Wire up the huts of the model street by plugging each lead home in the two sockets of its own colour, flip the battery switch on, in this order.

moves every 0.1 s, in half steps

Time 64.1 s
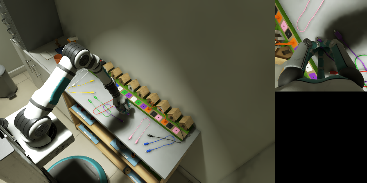C550 R497778442544585473445550567010t500488645i511496645m509510645r491510645l489496644e439637421

R525458492559556497500
R526470496561562497500
R527480501562564502500
R530482506561564504500
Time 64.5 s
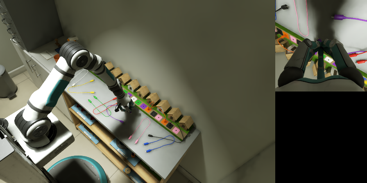C550 R502773443537593495484512598010t500488645i511496645m509510645r491510645l489496644e441628410

R534486511561562506500
R539488518562562508500
R543494526561562510500
R549498534561560512500
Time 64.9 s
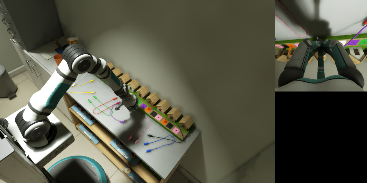C550 R511771449535592520530469590009t500488645i510497645m510510645r491510645l489496644e446626403

R555508543559554513500
R559514551554546514500
R550524546536528512500
R536528536519512505500
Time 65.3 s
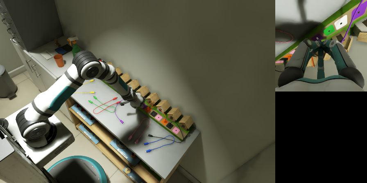C550 R522775460535585539556448564009t500488645i510497645m510509645r491510645l489496644e454634403

R519520522
hold
hold
hold
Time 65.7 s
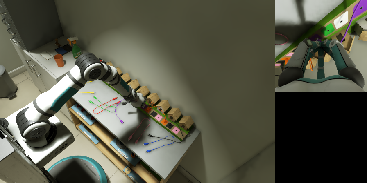C550 R524777461536584540556446563009t500488645i510497645m510509645r491510645l489496644e456638404

hold
hold
R511502497
R524504496
R523506498
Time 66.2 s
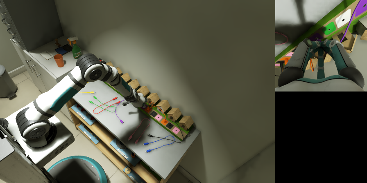C550 R526777461536584540556446563009t500488645i510497645m510509645r491510645l489496644e457639404

R514506502
R508504502
R506502502
R498502499505500497500
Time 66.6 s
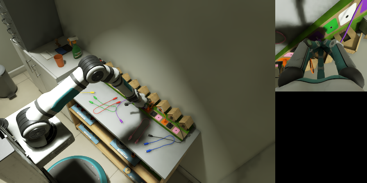C550 R529779462536584540556446563009t500488645i510497645m510509645r491510645l489496644e459642404

R497502497510500494500
R498500493511500490500
R498500493511500490500
R498500493511500488500
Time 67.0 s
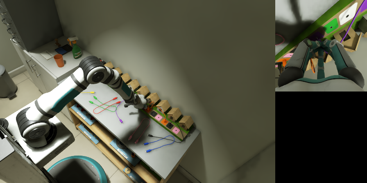C550 R528779462540579546553439559009t500489645i510497644m510509645r491510645l489496644e459642403

R496502493517500484500
R492506490522500479500
R491506487524500479500
R491506487522500481500
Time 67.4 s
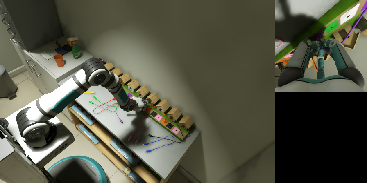C550 R527780460550566556544425549009t500489645i510497644m510509645r492510645l489496644e462645403

R492508490
R491508494500500500500
R493506496
hold
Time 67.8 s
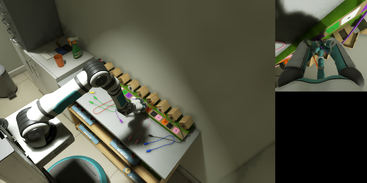C550 R526781459553561559541421546009t500489645i510497644m510510645r492510645l489496644e463647403

hold
hold
hold
hold
